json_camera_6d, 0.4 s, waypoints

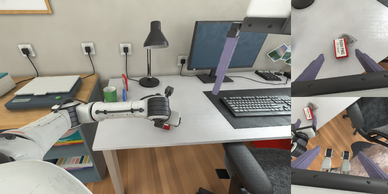R 217 4 257, 0 83 56, 79 35 -51, 128. L 85 113 609, 19 31 93, 95 20 -26, 105. Camera 494, 0 -83 -56
{"right": {"position": [0.217, 0.004, 0.257], "rotation": [0.619, -0.439, 0.651, 0.785, 0.346, -0.513], "gripper": 0.128}, "left": {"position": [0.085, 0.113, 0.609], "rotation": [0.265, -0.928, 0.260, 0.946, 0.198, -0.258], "gripper": 0.105}}

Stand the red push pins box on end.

{"right": {"position": [0.217, 0.004, 0.257], "rotation": [0.619, -0.439, 0.651, 0.785, 0.347, -0.513], "gripper": 0.128}, "left": {"position": [0.091, 0.115, 0.610], "rotation": [0.266, -0.927, 0.263, 0.946, 0.199, -0.257], "gripper": 0.105}}
